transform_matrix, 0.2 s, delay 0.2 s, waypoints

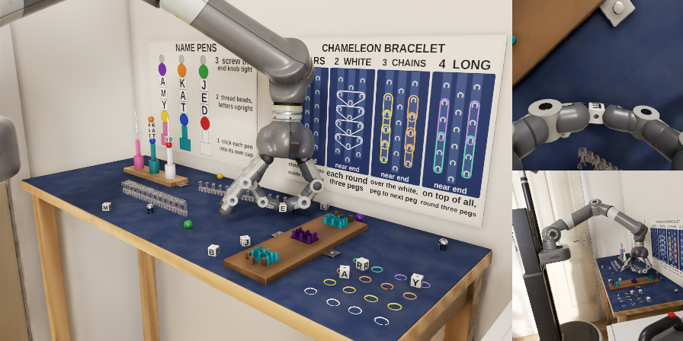R 581 -236 21, -11 -3 -99, -63 78 5, 10, tips 0 -19 158, 30 112 167, 0 14 160, -30 112 167. Base. Camera -156 -706 336, 78 57 -26, 59 -81 0
matrix: -0.771 -0.627 -0.109 0.581 -0.629 0.777 -0.026 -0.236 0.101 0.049 -0.994 0.021; gripper: 0.010; thumb: 0.000 -0.019 0.158; index: 0.030 0.112 0.167; middle: 0.000 0.014 0.160; ring: -0.030 0.112 0.167
base: 0.000 0.000 0.000

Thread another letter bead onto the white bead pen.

matrix: -0.647 -0.756 -0.104 0.592 -0.755 0.653 -0.049 -0.156 0.105 0.047 -0.993 0.079; gripper: 0.000; thumb: 0.000 -0.016 0.156; index: 0.030 0.103 0.173; middle: 0.000 0.010 0.157; ring: -0.030 0.103 0.173
base: 0.000 0.000 -0.001
